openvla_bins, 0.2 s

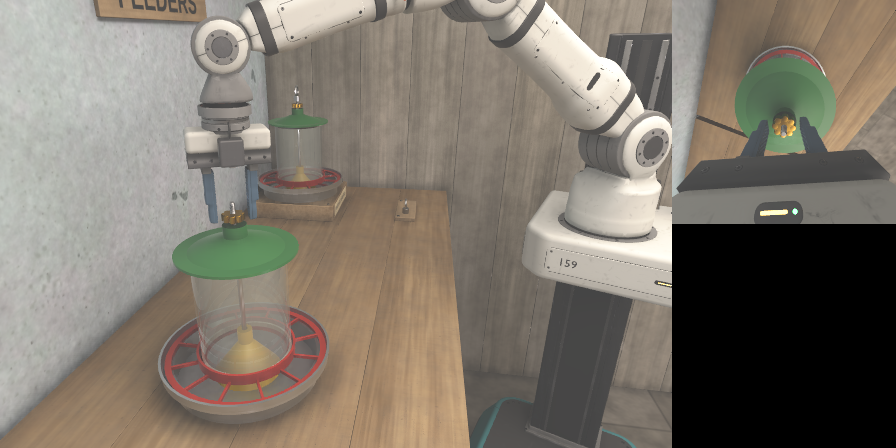R -149 -18 681, -1 93 38, 94 -12 31, 44. Base. Camera 1296, -1 -93 -37

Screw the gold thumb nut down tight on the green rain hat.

128 128 128 128 53 97 103 128 128 128
